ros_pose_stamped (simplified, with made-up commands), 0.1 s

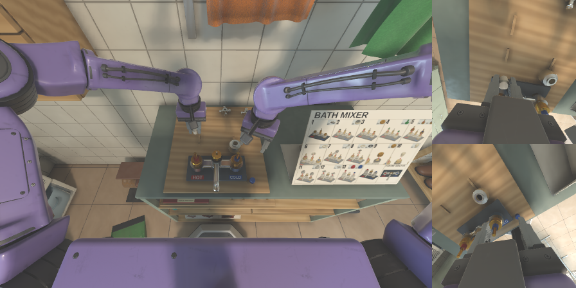R 415 -125 170, 0 1 -100, -43 -90 0, 62. L 506 82 134, 1 -1 -100, 1 -100 1, 23. Base. Head 0 57. Camera 120 0 628, 54 0 -84, 0 -100 0
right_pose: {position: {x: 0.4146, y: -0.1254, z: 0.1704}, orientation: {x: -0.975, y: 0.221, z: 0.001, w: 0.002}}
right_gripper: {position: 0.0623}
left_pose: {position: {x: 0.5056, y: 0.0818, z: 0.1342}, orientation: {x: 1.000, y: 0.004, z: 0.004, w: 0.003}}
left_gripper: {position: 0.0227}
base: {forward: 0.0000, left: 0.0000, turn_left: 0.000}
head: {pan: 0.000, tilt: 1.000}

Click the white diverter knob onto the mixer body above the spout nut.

right_pose: {position: {x: 0.4228, y: -0.1803, z: 0.1646}, orientation: {x: -1.000, y: 0.024, z: 0.001, w: -0.002}}
left_pose: {position: {x: 0.4467, y: 0.0366, z: 0.1690}, orientation: {x: 1.000, y: 0.004, z: 0.000, w: 0.002}}
left_gripper: {position: 0.0100}
base: {forward: 0.0001, left: 0.0000, turn_left: 0.000}
